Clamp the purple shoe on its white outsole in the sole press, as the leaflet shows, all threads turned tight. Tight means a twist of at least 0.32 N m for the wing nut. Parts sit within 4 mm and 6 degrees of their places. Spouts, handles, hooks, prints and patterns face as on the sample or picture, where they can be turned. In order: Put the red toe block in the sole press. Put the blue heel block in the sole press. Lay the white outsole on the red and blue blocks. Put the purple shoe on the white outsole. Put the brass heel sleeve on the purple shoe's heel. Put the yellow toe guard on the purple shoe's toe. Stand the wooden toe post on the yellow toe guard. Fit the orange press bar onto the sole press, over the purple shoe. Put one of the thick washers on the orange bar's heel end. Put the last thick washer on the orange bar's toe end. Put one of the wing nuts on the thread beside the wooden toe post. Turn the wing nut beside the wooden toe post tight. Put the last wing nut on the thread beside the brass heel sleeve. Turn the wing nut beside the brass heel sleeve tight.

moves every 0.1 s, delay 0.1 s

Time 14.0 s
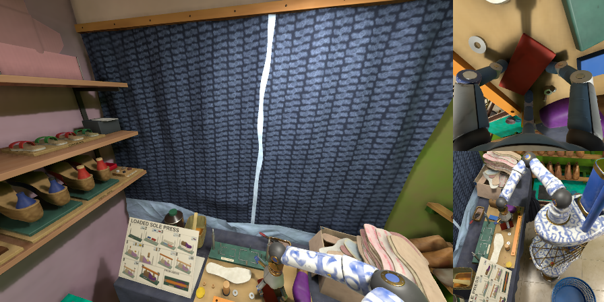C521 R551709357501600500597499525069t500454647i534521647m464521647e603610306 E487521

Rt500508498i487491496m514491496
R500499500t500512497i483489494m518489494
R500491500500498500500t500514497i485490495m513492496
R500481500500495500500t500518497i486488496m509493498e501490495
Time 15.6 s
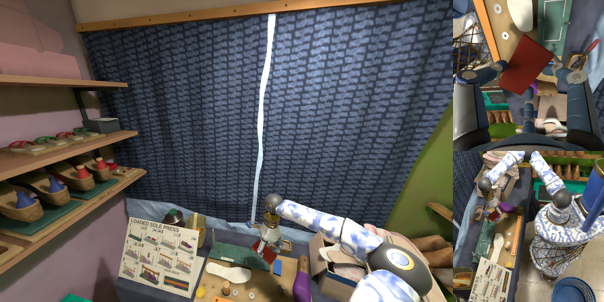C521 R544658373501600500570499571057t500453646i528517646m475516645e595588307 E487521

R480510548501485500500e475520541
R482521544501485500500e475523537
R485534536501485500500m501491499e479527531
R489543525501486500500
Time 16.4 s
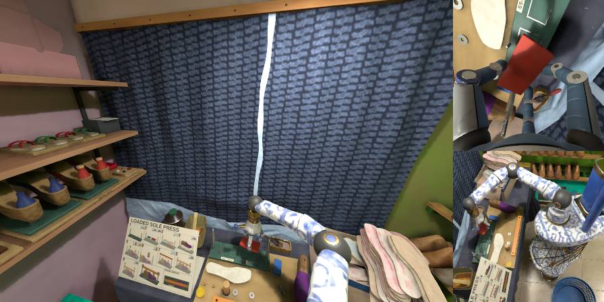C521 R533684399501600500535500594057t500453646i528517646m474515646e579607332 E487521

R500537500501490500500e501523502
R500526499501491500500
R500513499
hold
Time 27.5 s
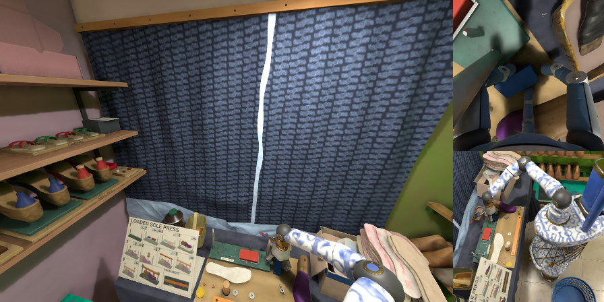C521 R570707388507599513599491512050t500467646i528516646m471516647e598613313 E487521

Rt500507500i495497500m506497499
hold
Rm505497500
Rt500505500m505497500
Rt500506500m507494500
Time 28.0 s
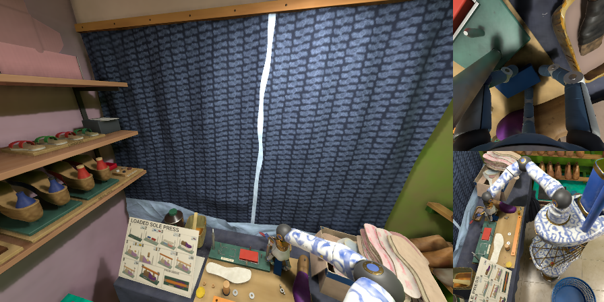C521 R570707388507599513599491512041t500472647i524514646m474516647e599613313 E487521

Rt500507499m509492499
Rt500508498m510490497
Rt500508497m511488495
Rt500509495m510487493
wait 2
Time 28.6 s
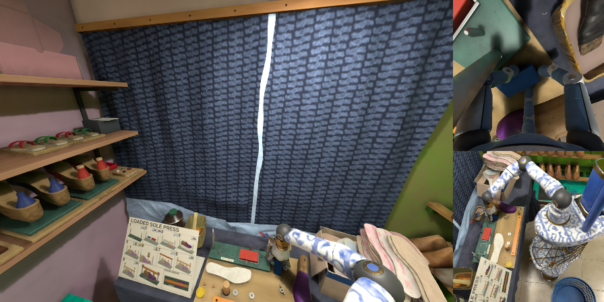C521 R570707388507599513599491512038t500473647i523513646m477515648e599613313 E487521

hold
hold
R500491500
R500480500
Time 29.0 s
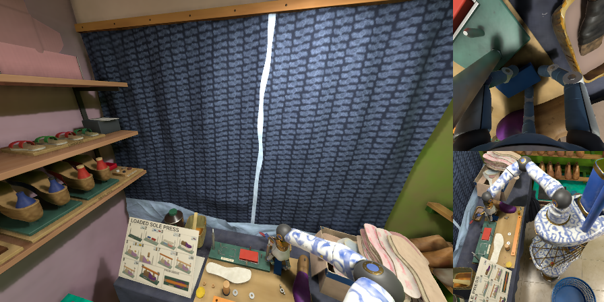C521 R570707388507599513599491512038t500472646i523513646m477514647e599613313 E487521

R500469500e502484493
R501460501e501481493
R501453501500501500500e499475493
R500448500500502500500e498472492
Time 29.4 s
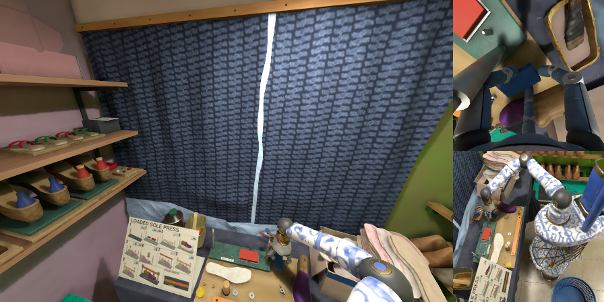C521 R570695388507599513599491512038t500472646i523513646m477514647e599606311 E487521

R499447499500505500500e497472491
R497447499499509501500
R490449496499512501500
R482452492499514501500
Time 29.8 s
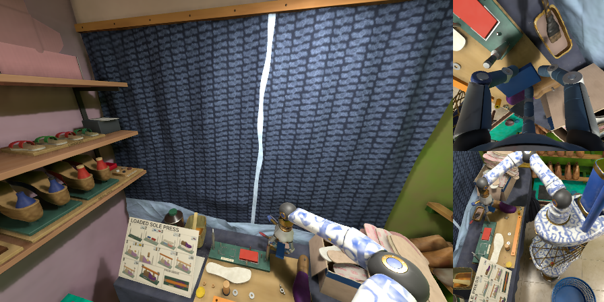C521 R569673388508599513600492505038t500472646i523513646m477514647e598594307 E487521

R471462486499515501500
R461473482498515501500e487478501
R454485479498516501500e485481505
R451494480498517501500e483484510
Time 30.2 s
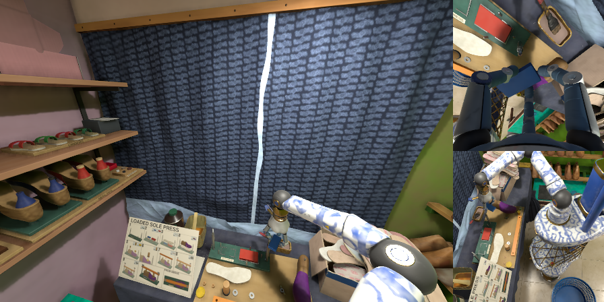C521 R558656383509599511598493484038t500472646i523513646m477514647e592582306 E487521

R448499487499518500500e478487518
R447500496499518500500
R449501509499518501500
R452500521499518501500
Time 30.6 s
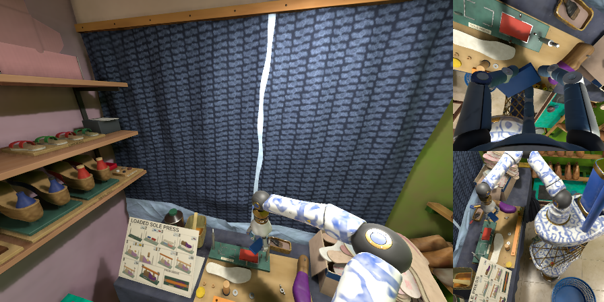C521 R536655377511599508591493459038t500472646i523513646m477514647e583576313 E487521

R458502531499518500500
R461505537500518500500
R466514538501518500500e461521536
R471524534501518499500e465527533
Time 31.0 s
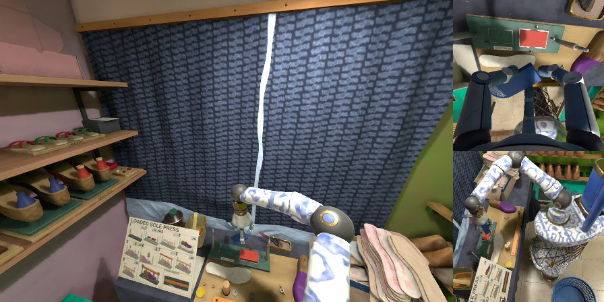C521 R517656389512599504577493436038t500472646i523513646m477514647e566578329 E487521

R478537527501517499500
R486546518501516499500
R493552509501516499500
R498553504501516499500
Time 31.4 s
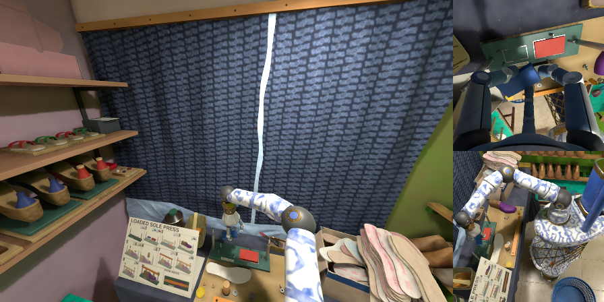C521 R507670400514599501558493419038t500472646i523513646m477514647e553590341 E487521

R500550501501514500500
R500544500501513500500
R500536499501512499500
R500526499501510499500
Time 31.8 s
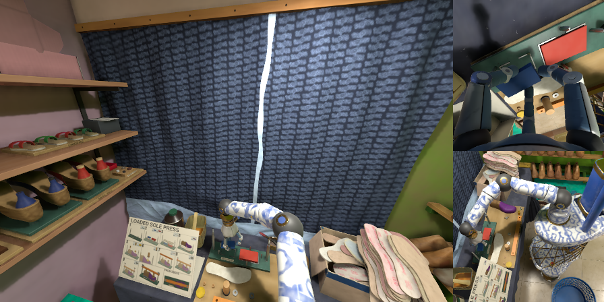C521 R506691401514599498539493408038t500472646i523513646m477514647e549601346 E487521

R501514500501506500500
hold
hold
hold
